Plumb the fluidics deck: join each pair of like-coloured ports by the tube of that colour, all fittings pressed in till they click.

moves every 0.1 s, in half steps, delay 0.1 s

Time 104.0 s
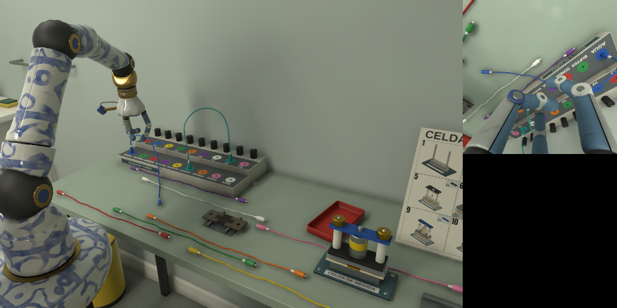C525 R418620538500600498517502598024t500521620i517510646m483510646e403528465

R560540415458464503500
R550558432450468499500
R538570451445470496500
R523576470445474493500
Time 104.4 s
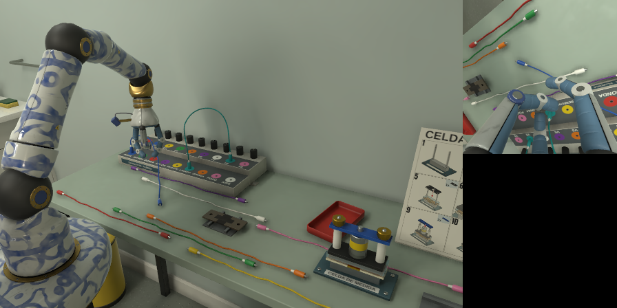C525 R429629521503594467492534594024t500521619i517510646m483510646e408536474

R516574479446478491500
R511566486453482489500
R509558489463486489500
R505542491478492493500
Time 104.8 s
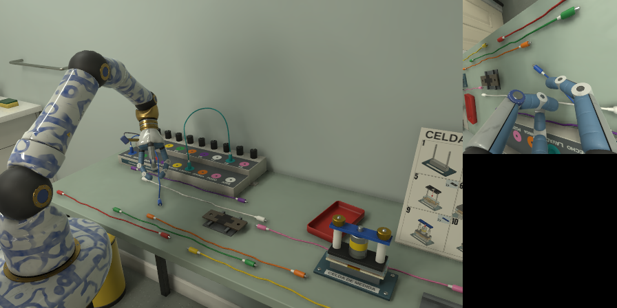C525 R433644516516576436482565573024t500521620i517510646m483510646e408555490

R503526492
R501512496
R501504498500500500500
hold
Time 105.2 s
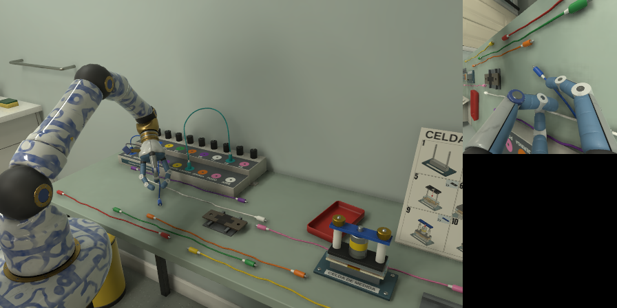C525 R434649514518571432482571568024t500521619i517510646m483510646e408558492

hold
R502504491
R502510484
R505518476
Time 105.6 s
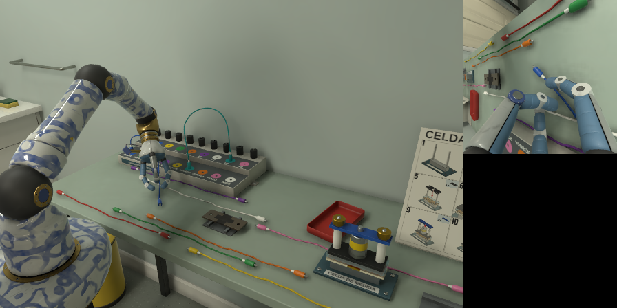C525 R434649513518571432482571568024t500521619i517510646m483510646e408558491

R508526473
R506528479
R504524488
R502514494
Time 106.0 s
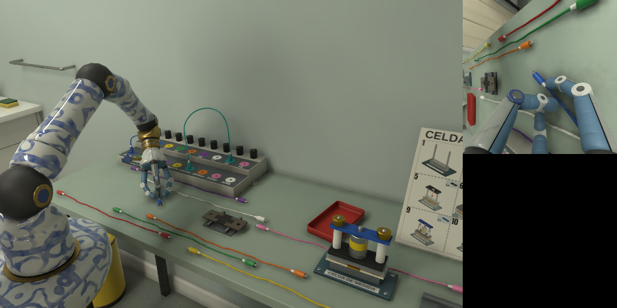C525 R435655508518571432482571568024t500521620i517510646m483510646e409558491

R501508498i500500501
R501506498i501502502m500502502
Ri501505503m500504503
Ri502509503m500506503
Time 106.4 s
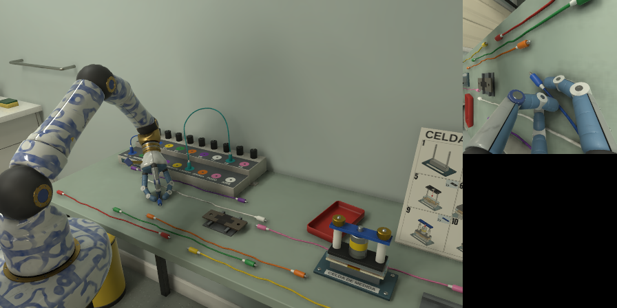C525 R435656508518571432482571568021t500521619i516506646m484507646e409558491

Ri503512503m499509503
Ri491502501m510500501
Ri480493490m522490486
Ri482493490m520490486
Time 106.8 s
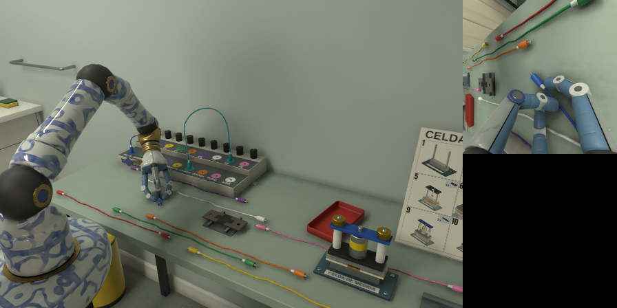C525 R435656508518571432482571568015t500521620i512506647m489506647e409558491

Ri490498495m514494490
Ri490502497m513499493
Ri491502497m511500494
Ri489500495m512499493
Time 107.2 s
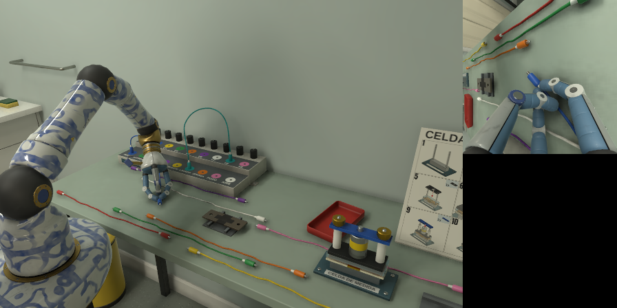C525 R435656508518571432482571568008t500521620i509504645m494501642e409558491

Rt500500499i489499495
hold
Rt500500501
hold
hold
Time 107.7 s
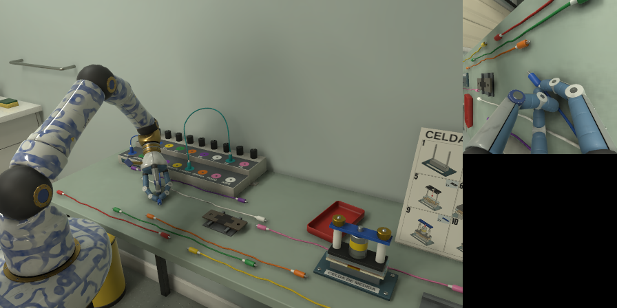C525 R435656508518571432482571568008t500521620i509504645m494501642e409558491

hold
Rt500501497i490496495m510496493
Ri483492487m515493487
Rt500500498
Ri484495489m516497489
